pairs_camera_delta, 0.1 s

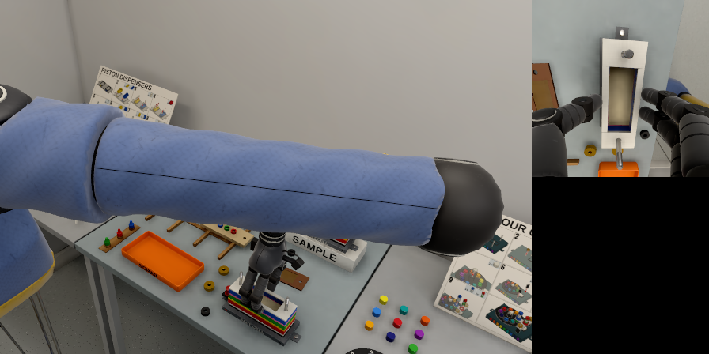R -6 292 1099, -11 85 52, -54 39 -75, 54, tips 0 -37 176, 15 39 178, -15 39 178. Base. Camera 948, 7 -82 -56

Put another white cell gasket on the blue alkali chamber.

position x=+0 y=+1 z=+0 rotation rx=-0.1 ry=+0.0 rz=+0.0 grip=+4 thumb thumb_x=+0 thumb_y=-4 thumb_z=+0 index index_x=+0 index_y=+1 index_z=+0 middle middle_x=+0 middle_y=+1 middle_z=+0 | base forward=+0 left=+0 turn_left=+0.0
